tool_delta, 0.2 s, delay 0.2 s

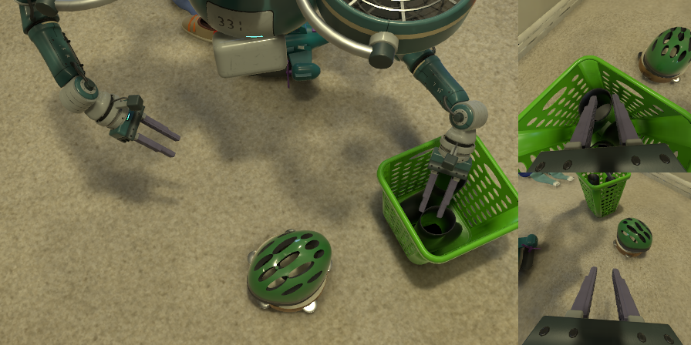R -248 1006 510, 64 76 -11, -23 5 -97, 28. L 329 1108 386, -21 77 -60, -92 6 39, 28. Camera 1344, -5 92 40, 100 5 0

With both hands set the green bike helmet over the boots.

R500500500 L534577469490499524542
